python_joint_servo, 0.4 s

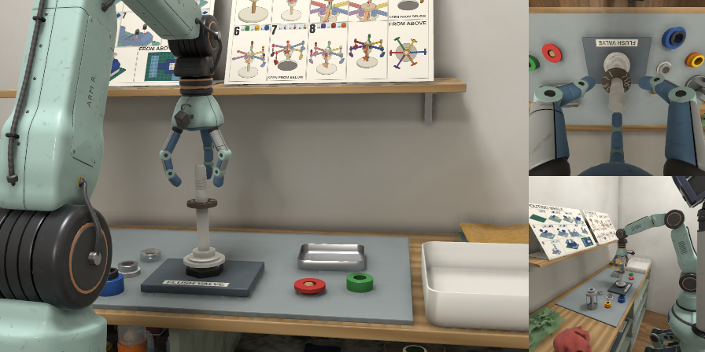R joints 0 6 96 0 67 -66, 438 3 211, 0 0 -100, 41 91 0, 71, tips 0 -44 146, 38 22 146, -38 22 146. Torso joints 171. Base. Camera -663 -463 450, 94 29 -20, 29 -96 -3
arm.servo_j([-0.006, 0.101, 1.683, -0.002, 1.169, -1.143])
arm.gripper.move(0.071)
arm.move_thumb(0.000, -0.044, 0.146)
arm.move_index(0.038, 0.022, 0.146)
arm.move_middle(-0.038, 0.022, 0.146)
torso.move(0.171)
base.move(0.000, 0.000, 0.000)

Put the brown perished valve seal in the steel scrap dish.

arm.servo_j([-0.004, 0.138, 1.760, -0.001, 1.052, -1.145])
arm.move_thumb(0.000, -0.043, 0.146)
